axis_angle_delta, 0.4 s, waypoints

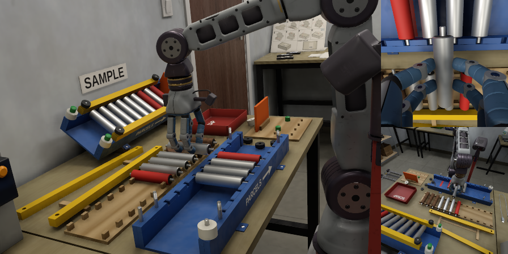R 667 102 100, -1 -3 -100, -1 100 -3, 20, tips 19 -19 145, 18 18 145, -18 18 146, -18 -19 146. Camera 205 887 434, 48 -83 -30, -88 -47 -10

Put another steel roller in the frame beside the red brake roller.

position: -8.0 -8.7 -0.5; rotation: 1.00 0.01 0.00 12.7; gripper: 0.5; thumb: 0.0 2.5 -1.2; index: 0.0 -3.5 -1.9; middle: 0.0 -3.6 -2.0; ring: 0.0 3.8 -2.1
